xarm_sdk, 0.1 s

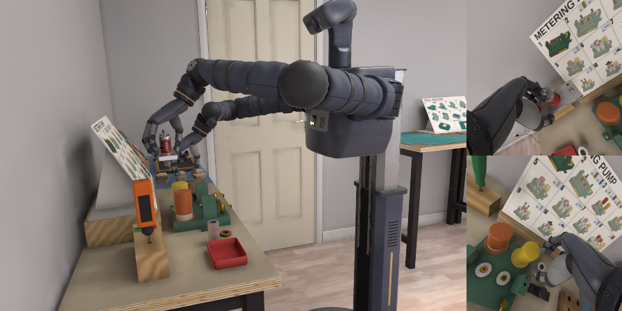R 557 -126 151, 0 0 -100, 100 -1 0, 39, tips 15 20 124, 23 74 125, 6 75 125, -10 40 66, -21 39 59. L 625 106 273, 0 0 -100, -100 -1 0, 38, tips 16 -21 124, 21 -74 126, 4 -74 126, -12 -74 122, -28 -70 109. Base. Camera 644 990 426, -22 -95 -20, -97 23 -5
right.set_servo_cartesian([556.8, -126.4, 151.4, -179.8, 0.1, 89.6])
right.set_gripper_position(349)
right.move_thumb(15.1, 20.3, 123.8)
right.move_index(23.3, 74.0, 124.9)
right.move_middle(6.0, 75.4, 124.6)
right.move_ring(-9.8, 40.1, 65.8)
right.move_little(-21.4, 38.8, 59.1)
left.set_servo_cartesian([625.1, 106.2, 272.6, -179.9, -0.2, -89.3])
left.set_gripper_position(338)
left.move_thumb(15.5, -20.5, 124.5)
left.move_index(20.7, -73.6, 125.6)
left.move_middle(4.1, -73.8, 125.5)
left.move_ring(-12.1, -73.6, 122.2)
left.move_little(-27.9, -69.8, 109.1)
base.move(0.0, 0.0, 0.0)

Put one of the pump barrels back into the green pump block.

right.set_servo_cartesian([565.0, -142.6, 144.2, -179.8, 0.1, 91.6])
right.set_gripper_position(374)
right.move_thumb(15.3, 18.3, 124.0)
right.move_index(23.5, 75.6, 125.1)
right.move_middle(6.0, 75.8, 125.1)
right.move_ring(-9.8, 40.9, 65.9)
right.move_little(-21.4, 38.8, 60.1)
left.set_servo_cartesian([624.4, 106.1, 274.7, -179.9, -0.2, -89.3])
left.set_gripper_position(206)
left.move_thumb(17.0, -50.7, 115.4)
left.move_index(20.2, -55.7, 121.5)
left.move_middle(4.4, -64.1, 122.6)
left.move_ring(-11.6, -68.0, 121.2)
left.move_little(-27.8, -69.7, 109.1)
